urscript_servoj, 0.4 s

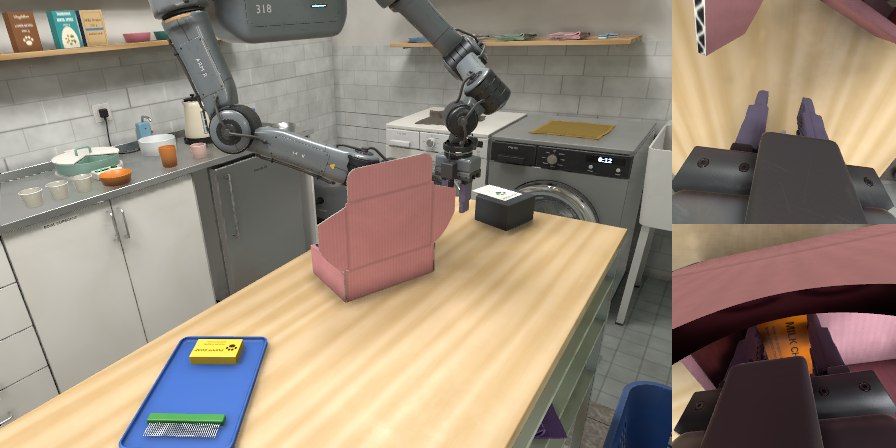R joints 11 -7 -53 64 -19 -75 73, 310 101 18, 0 0 -100, -2 -100 0, 49. L joints 17 45 -42 103 -84 -46 47, 337 266 125, 0 0 -100, -97 -24 0, 35. Torso joints 688. Base. Camera 1127 -501 559, -80 44 -40, 50 86 -6
servoj([0.1921, -0.1209, -0.9317, 1.1117, -0.3287, -1.3112, 1.2715]) # right
rq_move(122) # right
servoj([0.2910, 0.7829, -0.7298, 1.7985, -1.4589, -0.7943, 0.8282]) # left
rq_move(161) # left
set_torso([0.688])
set_base([0.000, 0.000, 0.0000])

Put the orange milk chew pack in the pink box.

servoj([0.1917, -0.1207, -0.9306, 1.1118, -0.3289, -1.3105, 1.2701]) # right
rq_move(101) # right
set_base([0.000, 0.000, 0.0001])
